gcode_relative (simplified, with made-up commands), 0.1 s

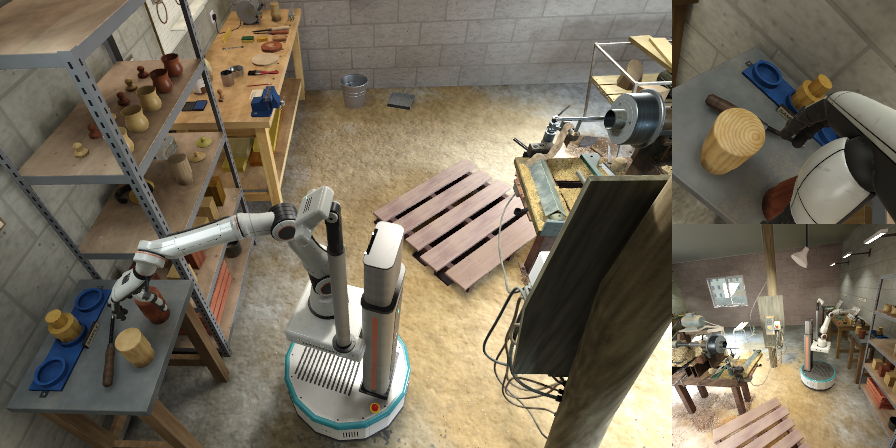R 586 380 191, -3 -3 -100, 90 43 -4, 121, tips 21 -5 176, 34 138 178, 9 138 178, -14 57 94, -30 55 85. Base. Camera -356 859 1387, 26 -64 -72, -94 -33 -5

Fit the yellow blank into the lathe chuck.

G91 G1 X4.6 Y22.1 Z-2.1 A0.2 B-0.6 C0.6 S121.7
